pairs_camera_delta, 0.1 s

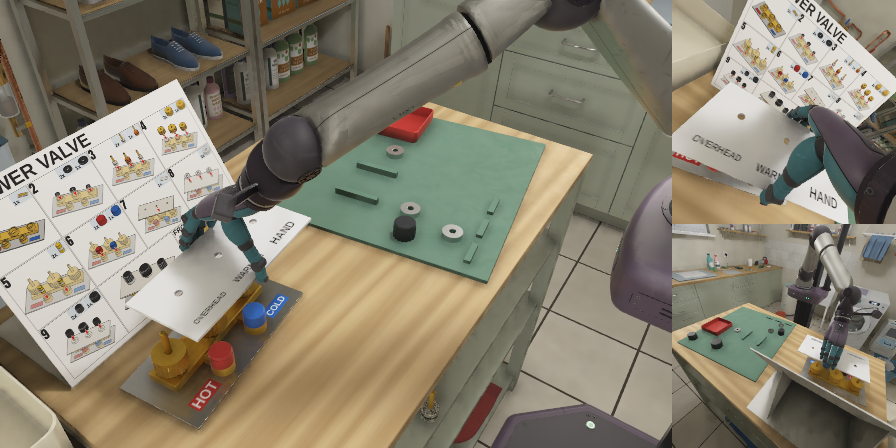R -162 52 844, -4 82 57, -86 -32 39, 96, tips 15 -22 118, 21 114 120, 4 115 121, -12 114 118, -28 104 102. Base. Camera 1577, 0 -77 -64

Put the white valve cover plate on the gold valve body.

position x=-31 y=+28 z=-11 rotation rx=+0.1 ry=-1.9 rz=-1.1 thumb thumb_x=-1 thumb_y=+13 thumb_z=+4 index index_x=+0 index_y=-13 index_z=+5 middle middle_x=+1 middle_y=-3 middle_z=+0 ring ring_x=+0 ring_y=-6 ring_z=+2 little little_x=+0 little_y=+0 little_z=+0 | base forward=+0 left=+0 turn_left=+0.0
